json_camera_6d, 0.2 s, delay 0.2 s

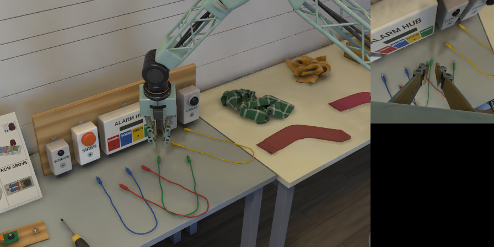R -93 63 1731, -1 70 71, 100 -3 5, 23. Camera 1127, 1 -83 -56
{"arm": {"position": [-0.093, 0.063, 1.731], "rotation": [-0.058, -0.713, 0.699, 0.998, -0.032, 0.050], "gripper": 0.023}}

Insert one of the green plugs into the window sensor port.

{"arm": {"position": [-0.094, 0.065, 1.735], "rotation": [-0.043, -0.718, 0.695, 0.999, -0.019, 0.042], "gripper": 0.023}}
